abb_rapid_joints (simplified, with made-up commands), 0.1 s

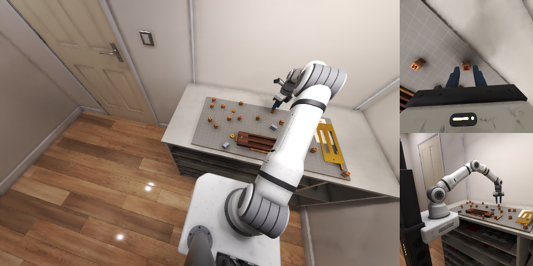R joints 13 56 68 0 56 -61, 724 -160 918, 0 -1 -100, 74 -67 1, 32. Torso joints 557. Base. Camera -9 168 1574, 52 14 -84, 26 -97 0
MoveAbsJ [13.4,56.3,67.8,-0.4,55.6,-61.2], v10, fine, tool0;
g_MoveTo 31.7;
Set_torso [557.0];
Set_base [0.0,0.0,0.0];

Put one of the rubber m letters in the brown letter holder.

MoveAbsJ [13.4,56.6,67.7,-0.5,55.4,-61.2], v20, fine, tool0;
